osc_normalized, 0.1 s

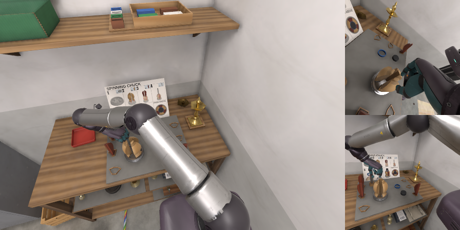R 488 369 212, -1 -3 -100, -5 -100 3, 17, tips 15 24 124, 15 70 125, 6 43 74, -9 40 66, -22 40 59. Camera 21 148 912, 65 -8 -75, -11 -99 0

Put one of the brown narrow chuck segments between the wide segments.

[0.005, 0.041, -0.002, 0.011, -0.002, 0.212, 0.64, 0.000, 0.000, 0.000, 0.000, 0.000, 0.000, 0.000, 0.000, 0.000, 0.000, 0.000, 0.000, 0.000, 0.000, 0.000]
